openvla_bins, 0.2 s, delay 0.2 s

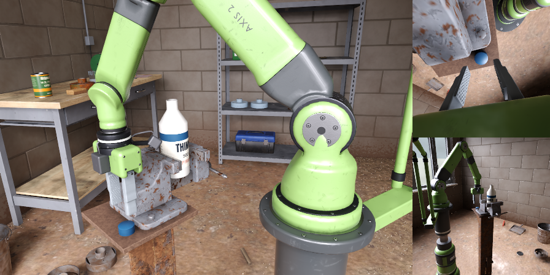R -172 144 622, 3 95 30, 70 19 -68, 50. Camera 1193, -3 -95 -30

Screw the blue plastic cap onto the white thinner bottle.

129 145 133 128 128 128 123
